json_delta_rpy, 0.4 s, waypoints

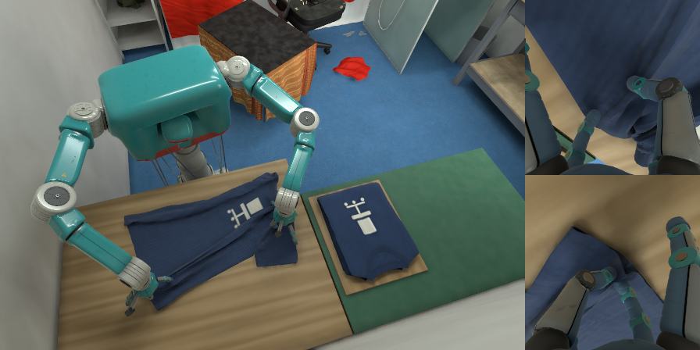R 571 -309 41, 4 -13 -99, -99 -11 -2, 0, tips 0 -3 123, 75 0 122, 0 10 123, -76 0 121. L 542 230 24, 0 0 -100, 2 -100 0, 46, tips 0 30 123, 96 0 108, 0 -30 123, -94 0 111. Base. Camera 890 -30 1132, -45 22 -86, 43 90 0

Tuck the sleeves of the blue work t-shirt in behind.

{"right": {"thumb": {"thumb_x": 0.0, "thumb_y": 30.7, "thumb_z": -29.2}, "index": {"index_x": -0.1, "index_y": 0.0, "index_z": 0.1}, "middle": {"middle_x": 0.0, "middle_y": -42.1, "middle_z": -44.1}, "ring": {"ring_x": 0.4, "ring_y": 0.0, "ring_z": 0.2}}, "left": {"position": {"x": -0.3, "y": -1.4, "z": -9.1}, "rotation": {"roll": -0.3, "pitch": -0.4, "yaw": 0.5}, "thumb": {"thumb_x": 0.0, "thumb_y": 0.1, "thumb_z": 0.0}, "index": {"index_x": -0.3, "index_y": 0.0, "index_z": 0.3}, "middle": {"middle_x": 0.0, "middle_y": -0.1, "middle_z": -0.1}, "ring": {"ring_x": -2.8, "ring_y": 0.0, "ring_z": -2.7}}, "base": {"forward": -0.1, "left": 0.0, "turn_left": 0.0}}
